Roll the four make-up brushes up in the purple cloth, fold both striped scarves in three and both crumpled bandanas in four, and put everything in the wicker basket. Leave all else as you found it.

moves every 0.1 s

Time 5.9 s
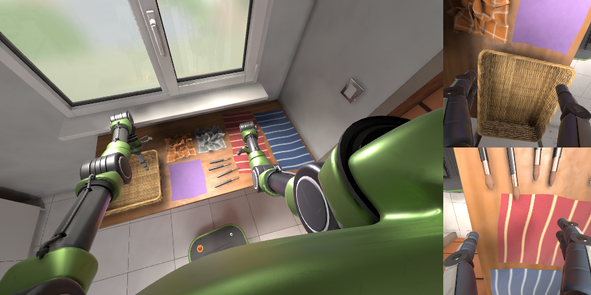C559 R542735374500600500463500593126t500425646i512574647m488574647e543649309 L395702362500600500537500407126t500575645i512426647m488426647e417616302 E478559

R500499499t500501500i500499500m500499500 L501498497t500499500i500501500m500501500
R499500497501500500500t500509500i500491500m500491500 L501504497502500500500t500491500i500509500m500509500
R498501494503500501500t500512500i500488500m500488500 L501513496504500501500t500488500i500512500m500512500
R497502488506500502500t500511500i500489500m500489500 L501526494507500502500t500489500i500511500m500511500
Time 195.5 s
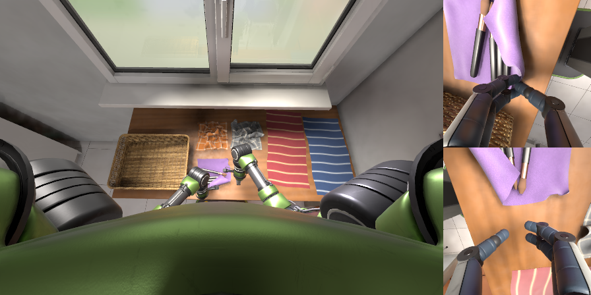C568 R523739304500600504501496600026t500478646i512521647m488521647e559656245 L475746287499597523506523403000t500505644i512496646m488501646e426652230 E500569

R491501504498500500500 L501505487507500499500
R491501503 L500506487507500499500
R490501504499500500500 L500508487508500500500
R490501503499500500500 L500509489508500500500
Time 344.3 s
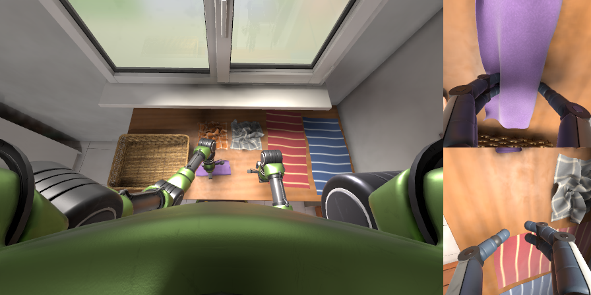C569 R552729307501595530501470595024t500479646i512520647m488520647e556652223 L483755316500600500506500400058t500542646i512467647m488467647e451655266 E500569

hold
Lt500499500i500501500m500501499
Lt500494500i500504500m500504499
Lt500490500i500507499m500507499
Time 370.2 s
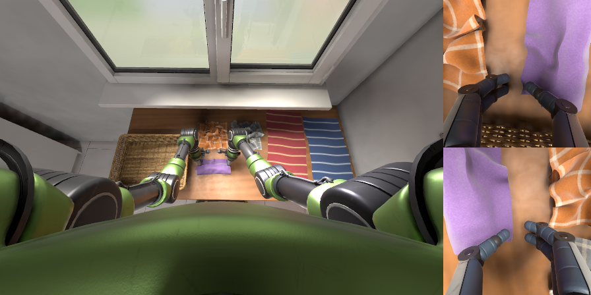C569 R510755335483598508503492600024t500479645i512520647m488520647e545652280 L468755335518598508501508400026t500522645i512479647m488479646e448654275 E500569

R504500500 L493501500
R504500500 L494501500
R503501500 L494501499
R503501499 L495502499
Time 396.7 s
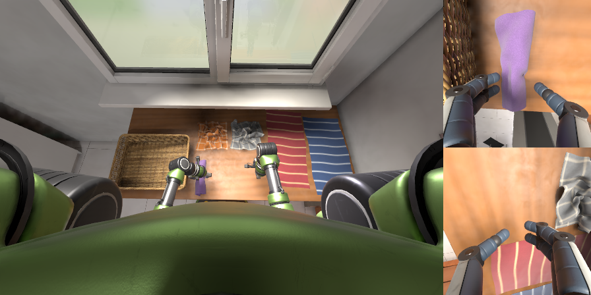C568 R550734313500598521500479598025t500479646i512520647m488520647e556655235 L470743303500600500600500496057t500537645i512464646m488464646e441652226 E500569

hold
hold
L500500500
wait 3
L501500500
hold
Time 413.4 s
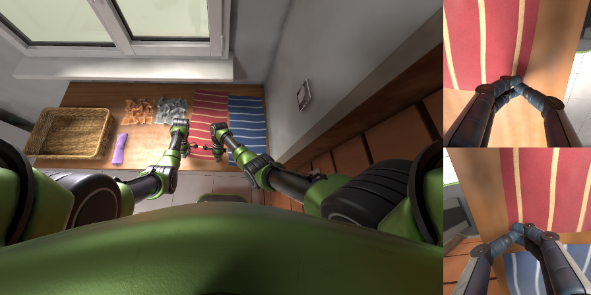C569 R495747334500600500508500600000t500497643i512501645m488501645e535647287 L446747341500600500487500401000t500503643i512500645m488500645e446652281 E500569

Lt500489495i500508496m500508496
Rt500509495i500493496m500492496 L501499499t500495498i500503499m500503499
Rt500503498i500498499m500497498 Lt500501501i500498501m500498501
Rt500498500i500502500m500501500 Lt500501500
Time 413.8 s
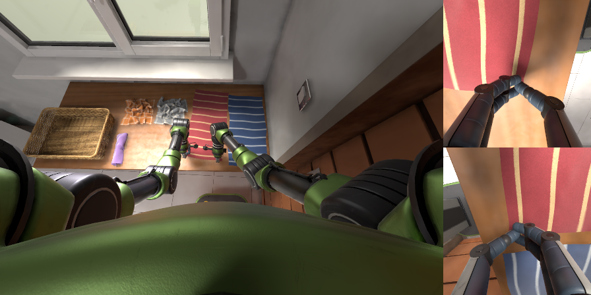C569 R495747334500600500508500600000t500496644i512501645m488501646e535647287 L446747341500600500487500401000t500505644i512498646m488498646e446652281 E500569

Rt500499500m500501500 Lt500501500i500499500m500499500
Ri500501500
R501500500
R501500501t500494501i500507502m500507501 L501499501t500506501i500493501m500493501
R501500503t500482502i500519502m500519501 L501499502t500518501i500481501m500481501
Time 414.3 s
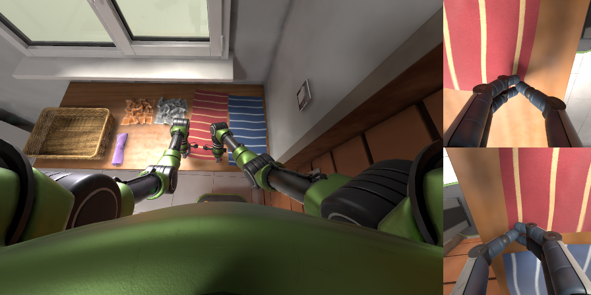C569 R495747334500600500508500600000t500491644i512506646m488506646e535647288 L446747341500600500487500401000t500509645i512494646m488494646e446652281 E500569

R500499505t500476501i500522501m500525501 L501499504t500523501i500475501m500475501
R500499506501500500500t500480500i500521500m500521500 L501499506501501500500t500520500i500478500m500479500
R500499507 L502499507
R500500506501500500500 L502499507501501500500t500505500i500494500
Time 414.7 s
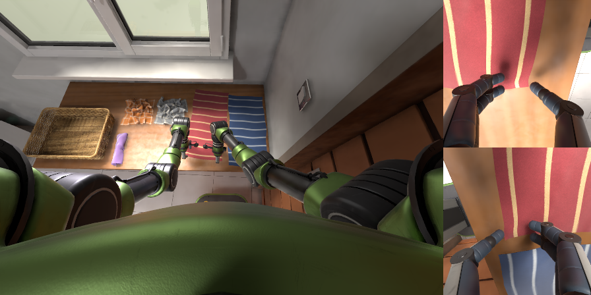C569 R495747337500600500508500600043t500469645i512529647m488529647e534646290 L447747343500600501486501401043t500531645i512470647m488471647e446651283 E500569

R500500506501500500500t500499501 L502500506501501500500t500501500i500499500
R500500505 L501500506
R500501504t500501500 L501502505
R500503503 L501503504
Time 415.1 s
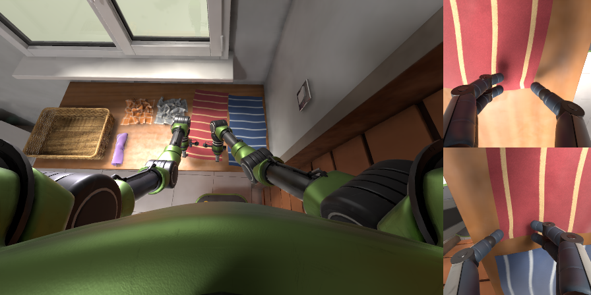C569 R495747339500600501508499600044t500469646i512530647m488530647e533645292 L447748346500600501485501401044t500531645i512470647m488470647e446650286 E500569

R501506502 L501506502
R501507501 L501506502
R501506501 L501506501
R501505500 L501505500
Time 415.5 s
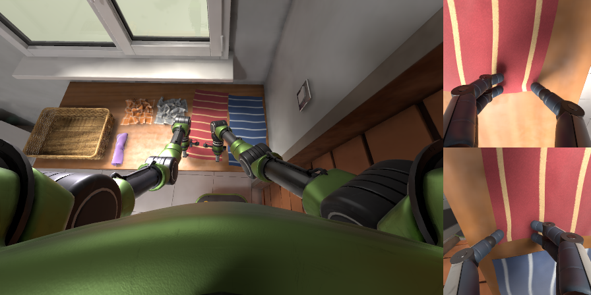C569 R495750339500600501508499600044t500469645i512530647m488530647e531642295 L447750346500600501485501401044t500531645i512470647m488470647e447649289 E500569

hold
hold
R501500498
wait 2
L500500499
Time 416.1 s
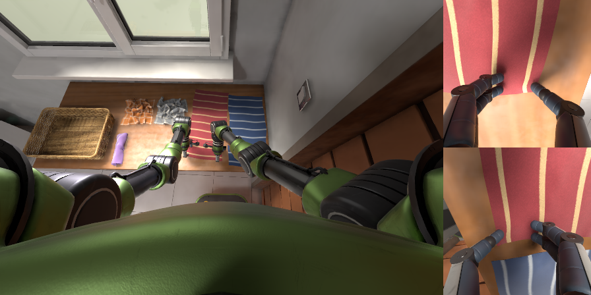C569 R495751340500600501508499600044t500469645i512530647m488530647e530641297 L447750347500600501485501401044t500531645i512470647m488470647e447649290 E500569

R501500499 L500501500
R500502499 L500502500
R500502499 L501502499
R500502499 L501502499
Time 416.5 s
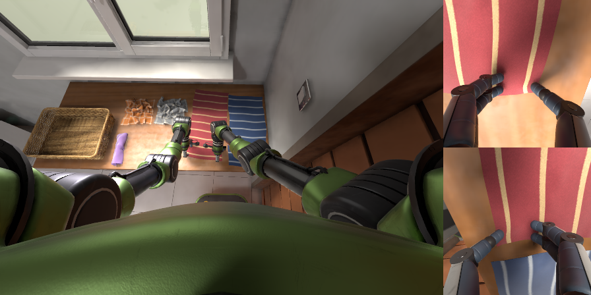C569 R495751340500600501508499600044t500469645i512530647m488530647e529640298 L447751347500600501485501401044t500531645i512470647m488470647e447648291 E500569

L501503499
R501502499t500499501
hold
hold
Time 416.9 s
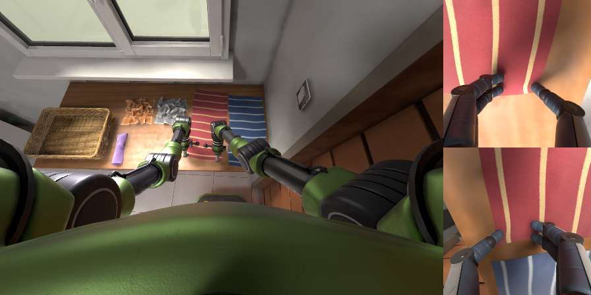C569 R495751340500600501508499600044t500469645i512530647m488530647e529640300 L447751348500600501485501401044t500532645i512470647m488470647e447648292 E500569

Rt500503500i500496500m500496500 Lt500496501i500505500m500504500
Rt500505500i500495500m500495500 L500502498t500496500m500505500
R501501498i500495500 Lt500495500i500505500m500505500
Rt500505500i500495500m500495500 L500501499t500495500i500505500m500505500
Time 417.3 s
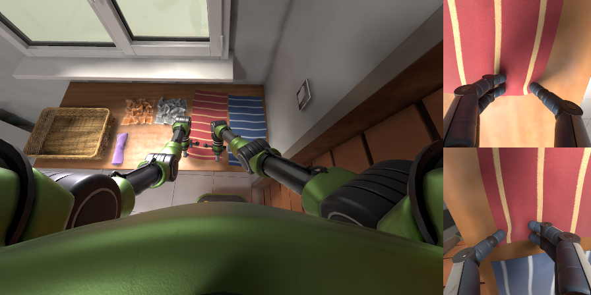C569 R495751340500600501508499600036t500473645i512526647m488526646e529640300 L447751347500600501485501401037t500528645i512475647m488474647e447648292 E500569

Rt500505500i500495500m500495500 Lt500495500i500505500m500505500
Ri500495500m500495500 Lt500496500i500505500m500505500
Rt500504500i500495500m500495500 L501502499t500496500i500505500m500505500
R501501499t500504500i500495500m500495500 Lt500496500i500505500m500505500
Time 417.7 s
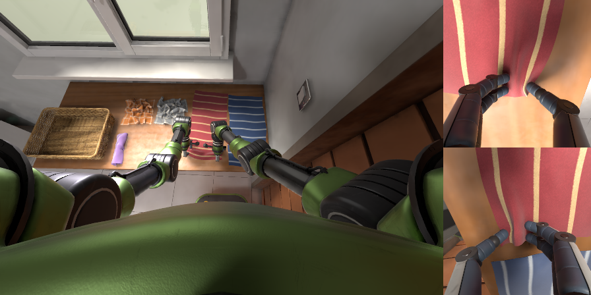C569 R495751340500600501508499600027t500477645i512521647m488521646e529640299 L447751347500600501485501401028t500524645i512480647m488479647e447648291 E500569

Rt500504500i500495500m500495500 Lt500496500i500505500m500505500
Rt500504500i500495500m500495500 Lt500496500i500505500m500505500
Rt500504500i500495500m500495500 L500501498t500496501i500505500m500505500
R501502498t500504501i500495500m500495500 Lt500496501i500505500m500505500
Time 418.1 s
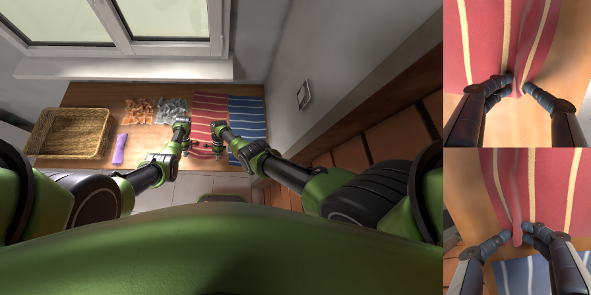C569 R495751340500600501508499600016t500482645i512514647m488515646e529640299 L447751347500600501485501401017t500519645i512486647m488485647e447648291 E500569

Ri500495500m500496500 L500502498t500496500i500505500m500505500
R501501498t500504500i500495500m500496500 Lt500495500i500505500m500505500
Rt500504500i500495500m500495500 Lt500495500i500505500m500505500
Rt500504500i500495500 Lt500496500i500505500m500505500
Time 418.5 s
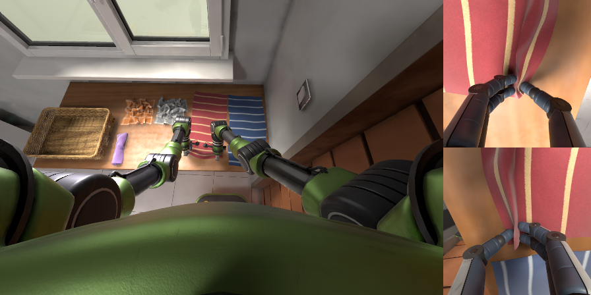C569 R495751340500600501508499600006t500487645i512509647m488510646e529640299 L447751347500600501485501401005t500514645i512492647m488491647e447648292 E500569

Rt500504500i500495500m500495500 Lt500496500i500505500m500505500
Rt500504500i500495500m500495500 Lt500496500i500505500m500505500
R501502497t500504501i500495500 L500501498t500496500i500505500m500505500
Rt500502500i500494500m500495500 Lt500501500i500506500m500506500
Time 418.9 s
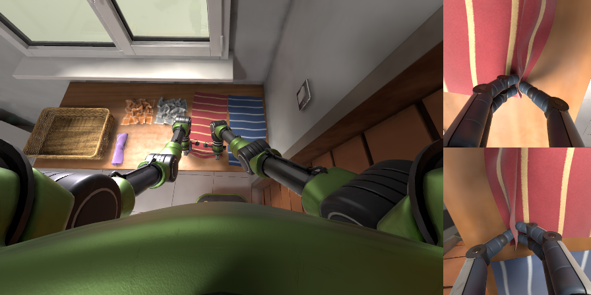C569 R495751340500600501508499600000t500489646i512506648m488507647e529640299 L447751348500600502485501401000t500512646i512495648m488494647e447648291 E500569

Rt500499500i500498500m500494500 L500502498t500496498i500504498m500504498
R501502497t500502499i500497499m500498499 Lt500487494i500510495m500510495
Rt500511496i500492496m500493496 Lt500479490i500515492m500515492
Rt500519492i500486493m500488494 Lt500477489i500517491m500517491
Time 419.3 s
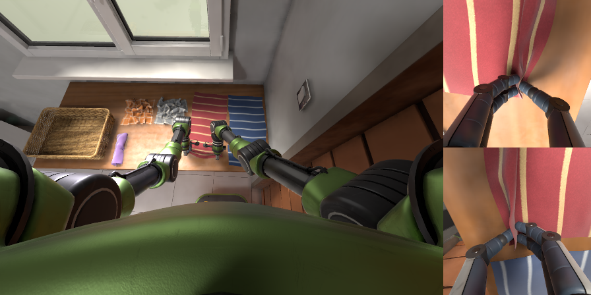C569 R495751340500600501508499600000t500489646i512505647m488505647e529640299 L447751347500600501485501401000t500512645i512496647m488496647e447648291 E500569

R502501497t500523488i500481490m500483491
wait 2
R501501498 L500502498
hold
Ri500482491
R501502498
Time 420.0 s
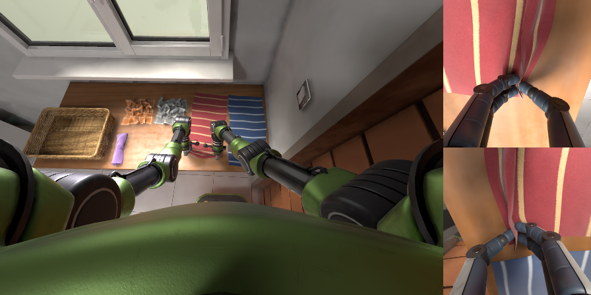C569 R495751340500600501508499600000t500489645i512505647m488505647e529640298 L447751347500600501485501401000t500512645i512496647m488496647e447648291 E500569

hold
hold
R501501498 Li500518491
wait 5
R501502498
hold
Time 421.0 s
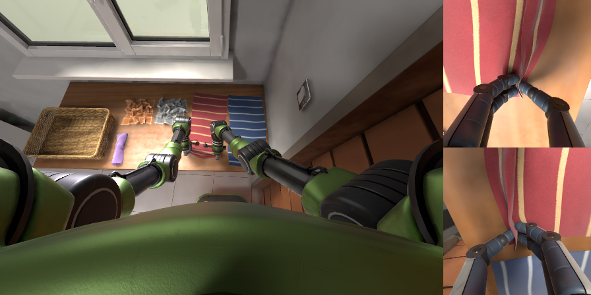C569 R495751340500600501508499600000t500489645i512505647m488505647e529640299 L447751347500600501485501401000t500512645i512496647m488496647e447648291 E500569

hold
hold
R501500497 L500500497
R501497495501500500500 L500497495501500500500
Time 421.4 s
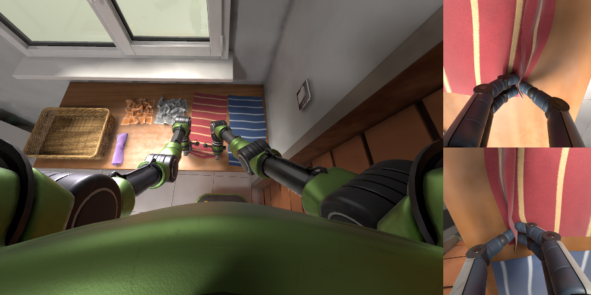C569 R495751340500600501508499600000t500489645i512505647m488505647e529640299 L447751347500600502485501401000t500512645i512496647m488496646e447648291 E500569

R501494493 L500494493
R502490492502500500500 L500490491502499500500
R502489492 L500489491
R502491493502499499500 L500491493
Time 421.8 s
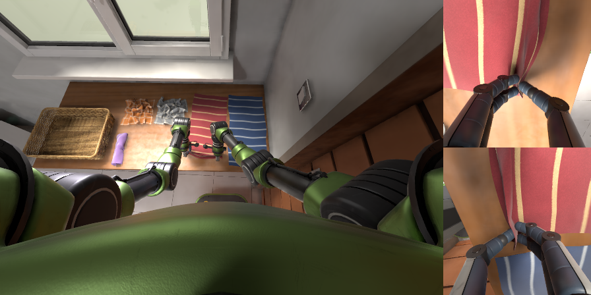C569 R495748338500600503508497600000t500490645i512505647m488505647e533645291 L447748344500600503486503401000t500512645i512495647m488497646e446651284 E500569

R501494496 L500495496
L500498498
R500499500500500500500
hold
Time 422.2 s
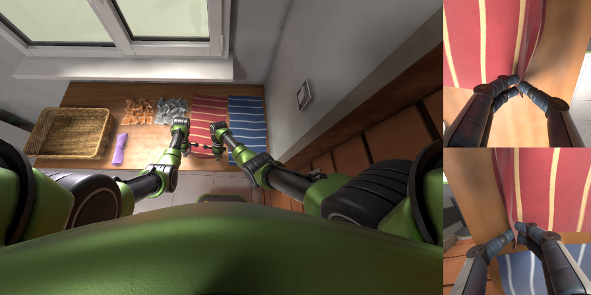C569 R495747337500600504508496600000t500490645i512505647m488505647e534647288 L447747344500600503486503401000t500512645i512495647m488497646e446651282 E500569

hold
hold
hold
R500499495 L500498494501499500500
